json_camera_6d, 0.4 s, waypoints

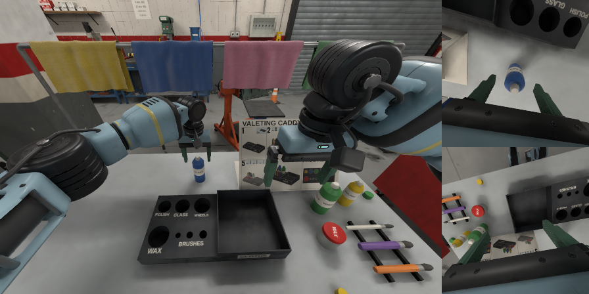R 160 69 317, 0 79 62, -100 3 -4, 110. L -93 45 584, 0 79 61, -100 3 -4, 80. Base. Camera 1334, 0 -79 -62
{"right": {"position": [0.160, 0.069, 0.317], "rotation": [0.053, 0.615, -0.787, -0.999, 0.032, -0.042], "gripper": 0.110}, "left": {"position": [-0.093, 0.045, 0.584], "rotation": [0.053, 0.611, -0.790, -0.999, 0.030, -0.044], "gripper": 0.080}, "base": [0.000, 0.000, 0.000]}

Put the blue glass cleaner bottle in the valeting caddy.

{"right": {"position": [0.160, 0.069, 0.317], "rotation": [0.053, 0.615, -0.787, -0.999, 0.032, -0.042], "gripper": 0.110}, "left": {"position": [-0.093, 0.085, 0.615], "rotation": [0.053, 0.611, -0.790, -0.999, 0.030, -0.044], "gripper": 0.080}, "base": [0.000, 0.000, 0.000]}
